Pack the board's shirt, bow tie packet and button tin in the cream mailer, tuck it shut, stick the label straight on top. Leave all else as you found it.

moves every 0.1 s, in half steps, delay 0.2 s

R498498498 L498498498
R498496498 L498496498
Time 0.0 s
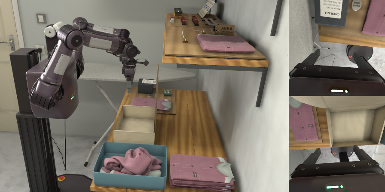C524 R485650606500600500494500400110e422567549 L473664713500600500494500400110e399580700

R498492498e504494504 L498490498e504492500
R498484498e504486504 L496482498e504484500
R496476498e504478504 L496474498e504478502
R496468498e504472504 L498468498e506472502
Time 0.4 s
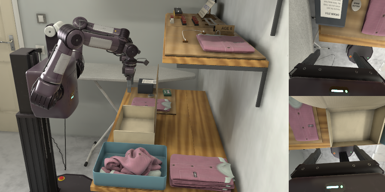C524 R486648606500600500494500400110e422565549 L473662713500600500494500400110e399579700

R498460498e504466504 L498462498e506464500
R498454498e502462504 L498456498e504458498
R498450498e500460504 L498448498e504456496
R496452498e502462504 L498450498e504458498
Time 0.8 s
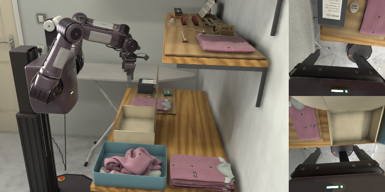C524 R486641606500600500494500400110e421560549 L473656713500600500494500400110e399573700

R496456498e502462504 L496454498e504460500
R498458498e504462504 L496458498e506460500
R498460498e504462504 L498458498e506460500
R496460498e504462504 L498458498e506460500
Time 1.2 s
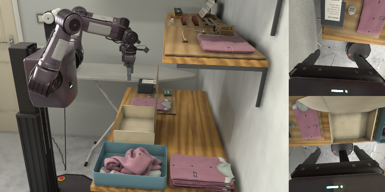C524 R485631605500600500494500400110e421550549 L473645713500600500494500400110e399564699

R496458498e504462504 L498456498e506460500
R498458498e504462504 L496458498e506460500
R498458498e504462504 L496458498e506460500
R498460498e504462504 L498460498e506460500
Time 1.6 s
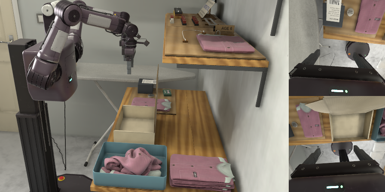C524 R485622606500600500494500400110e421541549 L473636713500600500494500400110e399555699

R496458498e504462504 L498456498e506460500
R496458498e504462504 L496458498e506460500
R498458498e504462504 L498458498e506460502
R498458498e504462504 L498458498e506460500
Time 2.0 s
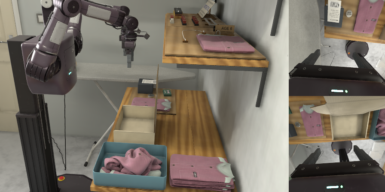C524 R485613606500600500494500400110e421532549 L473627713500600500494500400110e399545699

R498458498e504462504 L498458498e506460500
R496456498e504462504 L496456498e504460500
R496458496e504462504 L496458498e504460500
R496458496e504462504 L496456498e506460500
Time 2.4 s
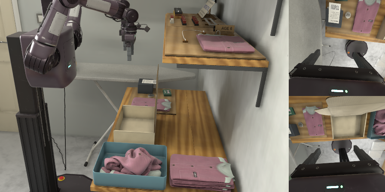C524 R486602606500600500494500400110e421521549 L473617713500600500494500400110e399534699

R498460498e504462504 L496458498e506460500
R498460498e504462504 L498458496e506460500
R498458498e504462504 L498458498e506460500
R496458498e504462504 L498458498e506460500
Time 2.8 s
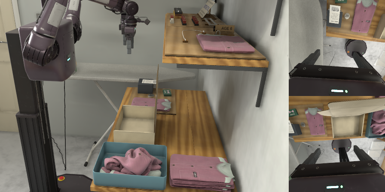C524 R486593606500600500494500400110e421512549 L473608713500600500494500400110e399525699

R496458498e504462504 L496456498e506460500
R496460498e504462504 L496458498e506460502
R496456498e504462504 L498456498e506460500
R498458496e504464504 L498458496e506460500
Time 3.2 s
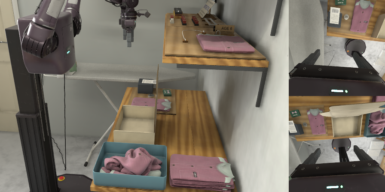C524 R486585606500600500494500400110e421505549 L473600713500600500494500400110e399518699

R498460496e506464504 L496460496e506462500
R496460498e504464504 L496460498e506462500
R496460498e504464504 L496460498e506462500
R496466498e506464504 L496464498e506464502
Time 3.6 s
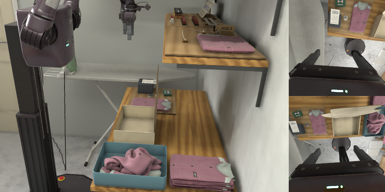C524 R486577606500600500494500400110e421496549 L473591713500600500494500400110e399509699

R496474498e510466504 L498472498e508468506
R498482498e508478504 L498480498e508478504
R498490498 Le506490500
hold
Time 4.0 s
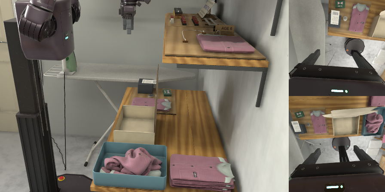C524 R485570606500600500494500400110e421487549 L473584713500600500493500400110e399501700

hold
L496494498
R496496496
hold
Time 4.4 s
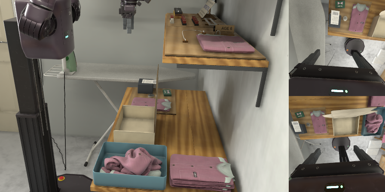C524 R486569606500600500494500400110e422486549 L473584713500600500494500400110e399500700

B501502496
B503508482
B506516465
B509521454
